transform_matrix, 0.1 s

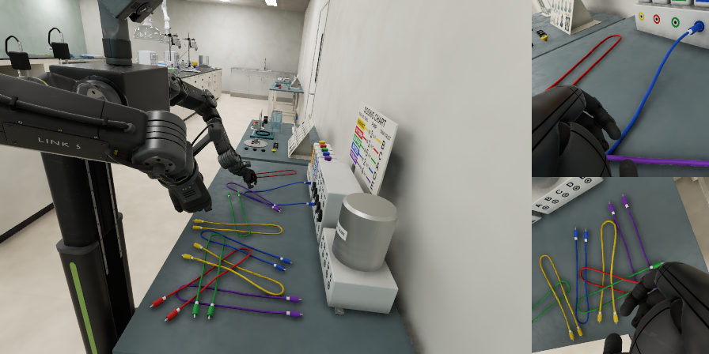R 328 -253 364, -24 92 -32, 43 -19 -88, 11, tips 14 23 91, 15 56 92, 5 37 62, -8 34 55, -18 33 50. L 403 401 52, 44 -12 -89, -27 -96 0, 13, tips 14 -20 90, 14 -56 91, 5 -36 62, -8 -34 55, -18 -33 50. Base. Camera 470 -755 628, -1 91 -41, 99 6 9
right matrix: 0.873 0.426 -0.238 0.328 0.346 -0.194 0.918 -0.253 0.344 -0.884 -0.317 0.364; gripper: 0.011; thumb: 0.014 0.023 0.091; index: 0.015 0.056 0.092; middle: 0.005 0.037 0.062; ring: -0.008 0.034 0.055; little: -0.018 0.033 0.050
left matrix: 0.855 -0.275 0.439 0.403 -0.246 -0.961 -0.123 0.401 0.456 -0.003 -0.890 0.052; gripper: 0.013; thumb: 0.014 -0.020 0.090; index: 0.014 -0.056 0.091; middle: 0.005 -0.036 0.062; ring: -0.008 -0.034 0.055; little: -0.018 -0.033 0.050
base: 0.000 0.000 0.000

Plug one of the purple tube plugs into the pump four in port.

right matrix: 0.873 0.426 -0.238 0.328 0.345 -0.194 0.918 -0.253 0.345 -0.884 -0.316 0.364; thumb: 0.015 0.023 0.090; index: 0.015 0.055 0.092; ring: -0.009 0.034 0.055; little: -0.018 0.033 0.051
left matrix: 0.854 -0.279 0.438 0.404 -0.249 -0.960 -0.125 0.400 0.456 -0.002 -0.890 0.062; gripper: 0.011; thumb: 0.014 -0.022 0.090; index: 0.015 -0.055 0.091; middle: 0.006 -0.036 0.062; little: -0.018 -0.034 0.050
